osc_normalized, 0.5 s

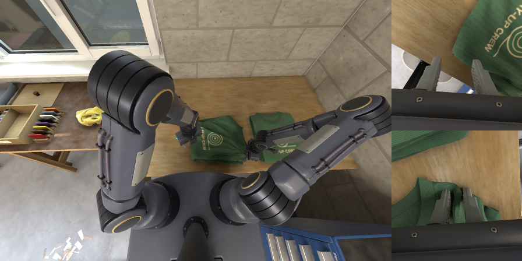R 302 -323 774, 0 0 -100, -98 22 0, 18. L 330 15 931, 0 0 -100, 48 -88 0, 44. Base. Head -2 61. Camera 37 -5 1584, 48 -2 -87, -4 -100 0

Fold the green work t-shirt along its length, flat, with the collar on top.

[0.000, 0.000, 0.000, 0.002, -0.008, 0.000, 0.77, -0.060, -0.061, -0.015, 0.006, 0.000, 0.412, 0.19, 0.000, 0.000, 0.000, 0.000, 0.000]
